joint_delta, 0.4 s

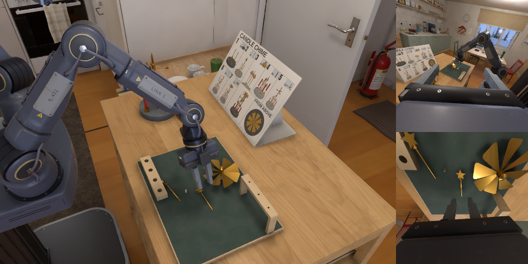R joints -23 50 -49 90 -11 42 82, 513 -389 91, 2 -37 -93, 100 9 -1, 27. L joints -39 -32 -65 102 38 92 92, 282 293 459, 35 -93 -9, -92 -36 12, 110. Torso joints 576. Base. Camera 245 -930 827, 31 68 -66, 90 -43 -1

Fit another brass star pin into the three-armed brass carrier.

R510523496502513472525500 L499500499500500500500500
